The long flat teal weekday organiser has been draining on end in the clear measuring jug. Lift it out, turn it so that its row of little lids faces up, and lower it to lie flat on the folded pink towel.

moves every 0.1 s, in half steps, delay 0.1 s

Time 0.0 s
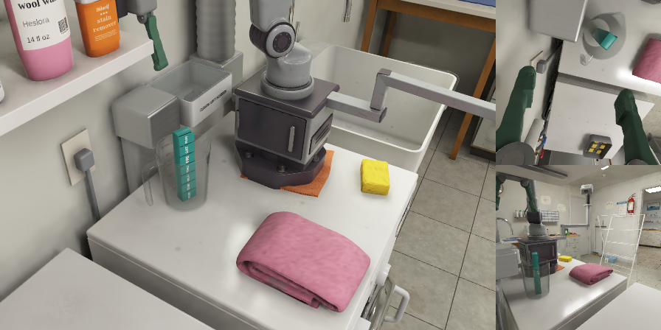C537 R454596447500600500587500451100

hold
R516506504508494502500
R537518509519484505500
R551526512525478506500
R554526513528476505500
R552526513528476505500
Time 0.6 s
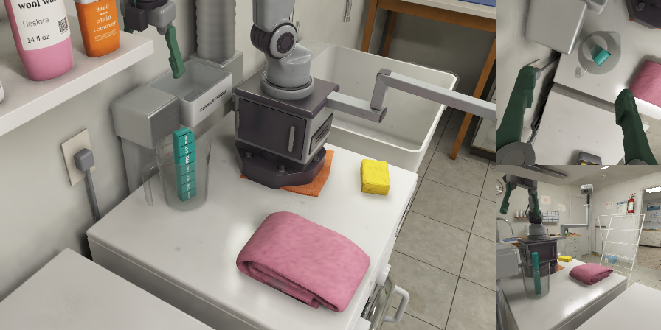C537 R464601449495598517593511466100

R547528511528478505500
R543528510528478505500
R541528508528478503500
R536530505528478503500
R530530503529478501500
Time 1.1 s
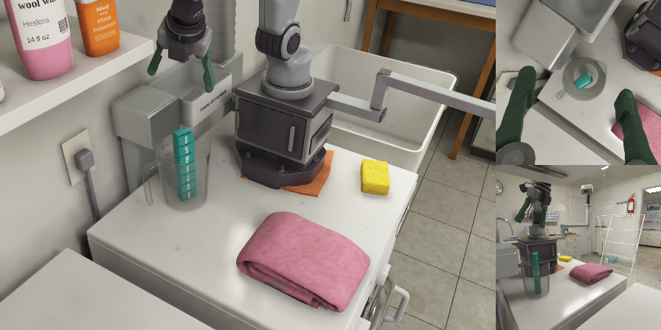C537 R476609452484590540597522491100

R525528498529478501500
R520528493529480501500
R515530489531482501500
R510530486531482501500
R507530481531482499500
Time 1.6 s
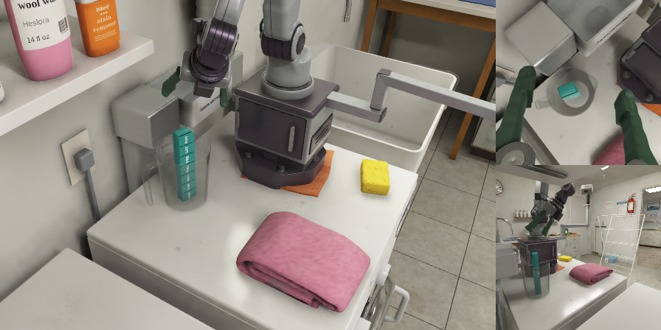C537 R481617450472575560596522517100

R508530477531484499500
R506532477531484501500
R504534476531484501500
R502534476533482502500
R502536476533482502500
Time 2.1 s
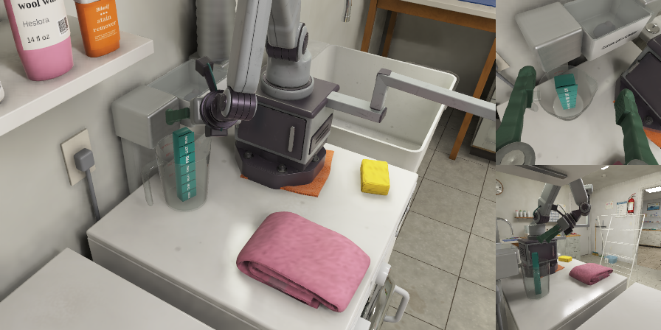C537 R482626443461553575591515538100

R501538478531484501500
R501538478531484501500
R498538483531482501500
R492540492531482501500
R492530498522488501500
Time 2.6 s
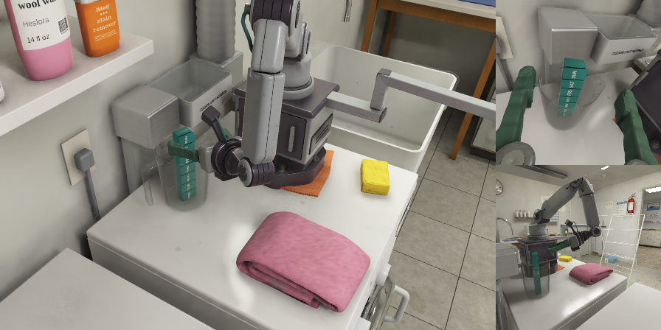C537 R481637438447528580584502555100

hold
R500502500502498500500
R500500500
R500500500500500500496
R493504513503494503500
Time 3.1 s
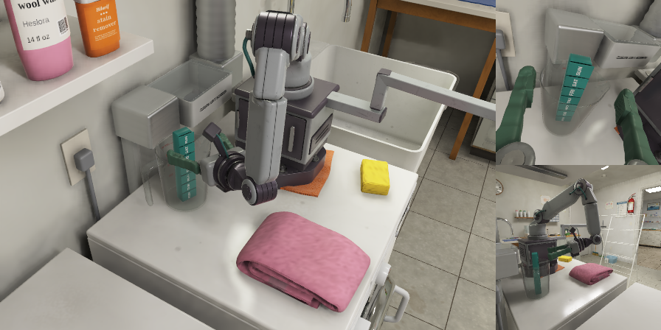C537 R481638438445524580582500557098

R481510535512484509485
R475512545514484510500
R471510544507490506476
R471508536501496502500
R477506527
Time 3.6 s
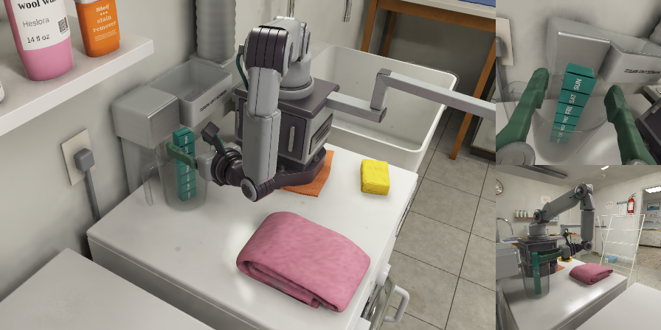C537 R474641449436514575576500565062

R486504517
hold
hold
R500500500500500500460
R500500500500500500460
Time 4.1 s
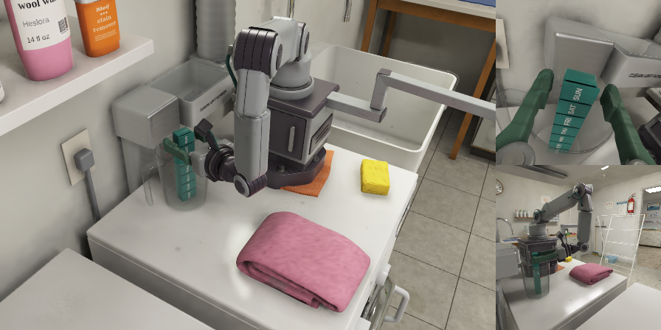C537 R472642451436514575576500565059

R500500500500500500460
R500500500500500500460
R500500500500500500490
R500500500500500500490
R500500500500500500490
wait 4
R498470500500492500500
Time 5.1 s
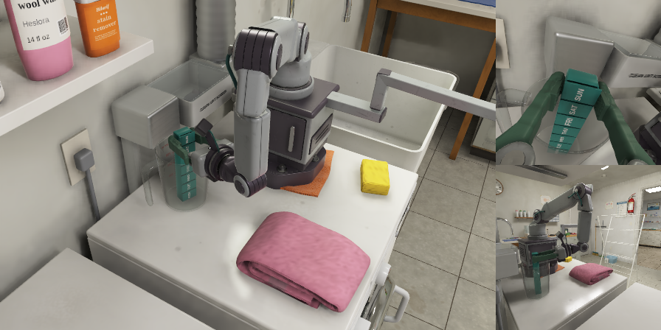C537 R472642451436514575576500565035

R499438498500484500500
R501414496500480500500
R501400496502476500500
R504392493501474502500
R509392490501472502500
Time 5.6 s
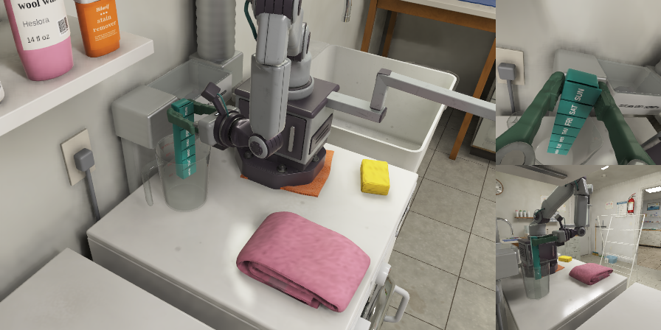C537 R473618450422515561561500579035

R516396485500472498500
R523406481499474494500
R529442474497480485500
R531482466496484472500
R532508462496488466500
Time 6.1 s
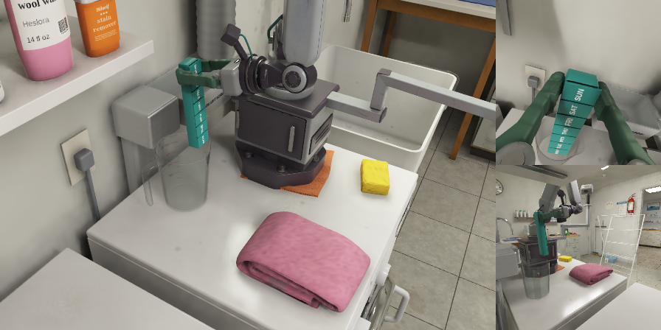C537 R479599444413527542542496590035

R530520462494490466500
R528528461494490466500
R528530461492488463500
R528532461492488463500
R528534461492490463500
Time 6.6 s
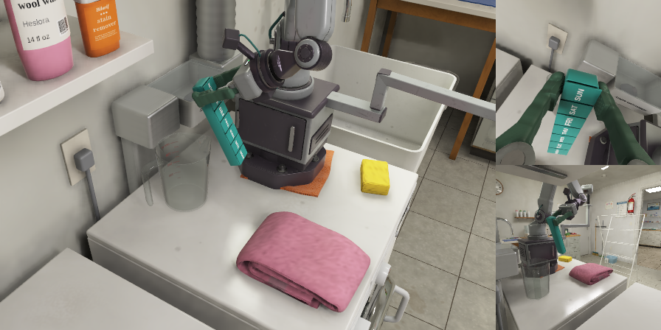C537 R487607433424557531530489595035

R528538461494490464500
R528540461494490464500
R528540461492490463500
R530542462492492463500
R529544464492492463500
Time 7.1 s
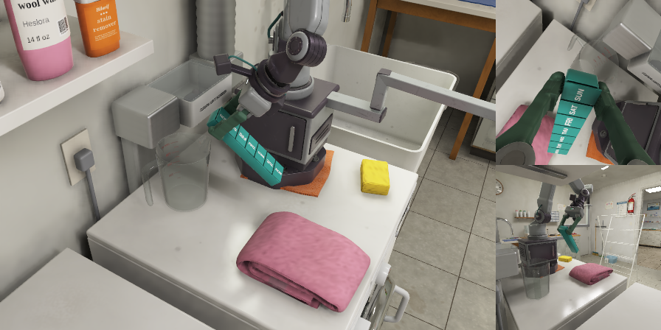C537 R495618422446582521517486598035

R531546466494492464500
R533548467494492464500
R535550467493492461500
R537550466493492461500
R539552466492492463500
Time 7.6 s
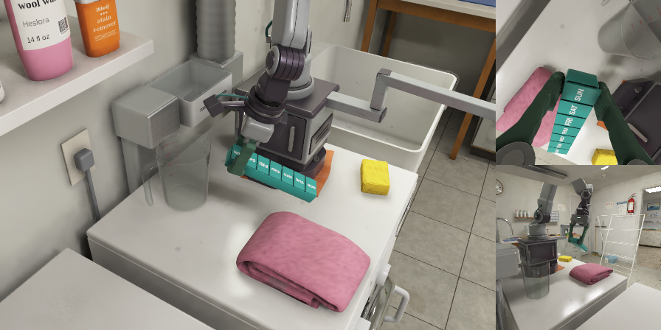C537 R505631413477596514505487599035

R541556465492490463500
R544560461490490465500
R547570460490488467500
R545578459489488471500
R535580467489492477500
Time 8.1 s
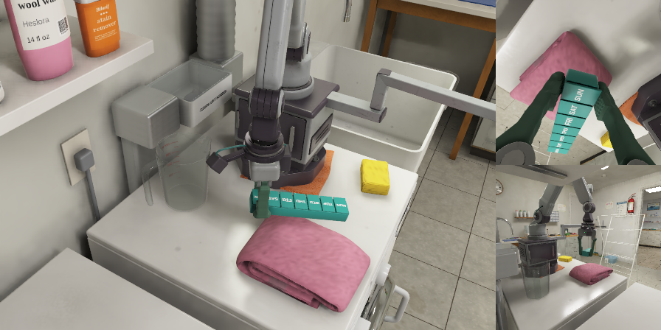C537 R517650402507600505492496600035

R524574477491494486500
R513546491
hold
R500500500
hold
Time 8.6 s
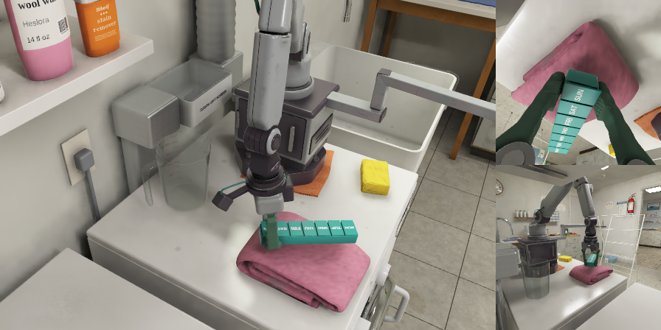C537 R520660399513599501489500599035

R500502500
R502514500500500498500
R502526500
R500528500
R500524500
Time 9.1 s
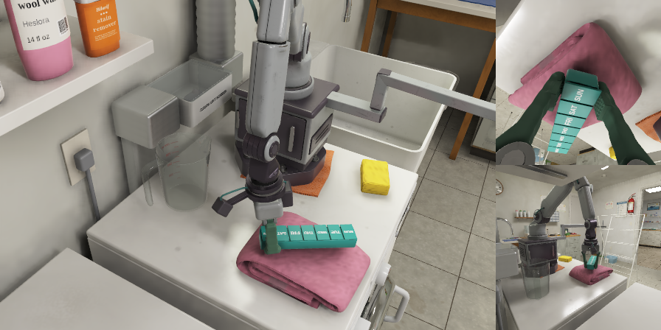C537 R520665399514599502489500599035

R500520502
R500516500
R500508500
hold
R500502500
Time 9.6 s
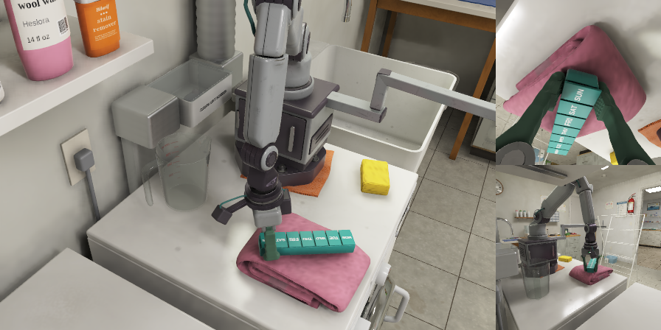C537 R520668399514599501489500599035

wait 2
R500500500
R500500500500500500519
hold
R500498500
hold
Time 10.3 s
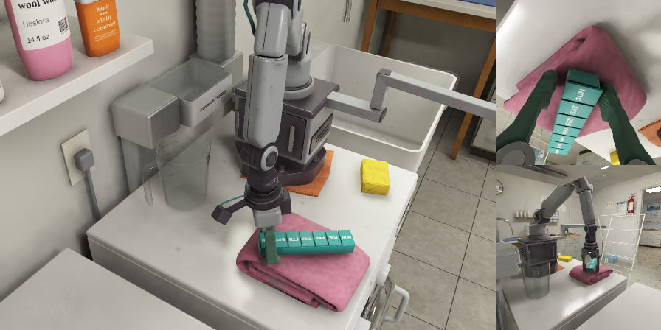C537 R520668399514599501489500599054

R500496500500500500519
R500474500
R498446500500500500523
R498426500
R498416500502500500517
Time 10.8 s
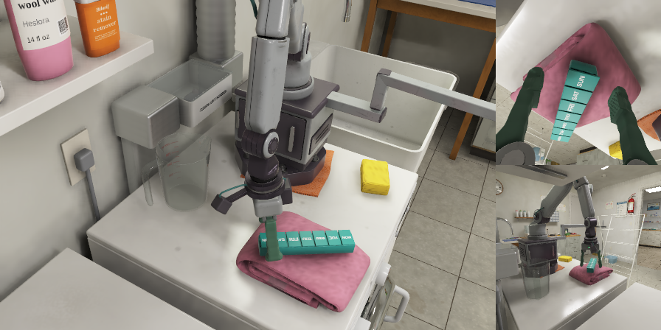C537 R520658399514599501489500599087

R498410500
R498414500
R498446500500500500500
R500482500
hold
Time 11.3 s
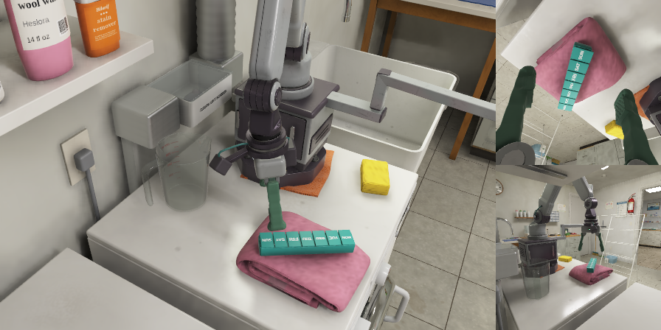C537 R519640399514599501489500599100

hold
hold
hold
hold
hold
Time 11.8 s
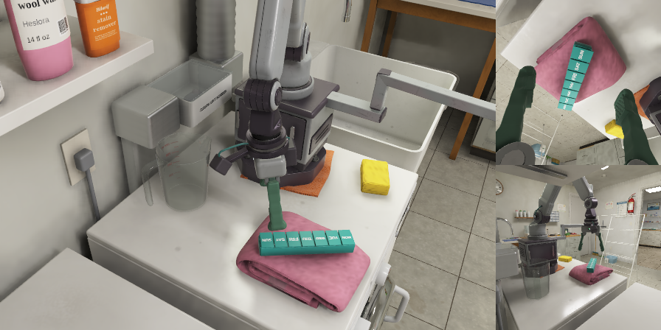C537 R520641399514599502489500599100

hold
hold
hold
hold
hold
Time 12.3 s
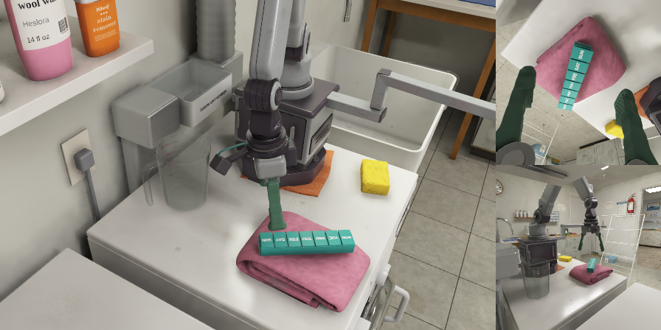C537 R520641399514599502489500599100

done
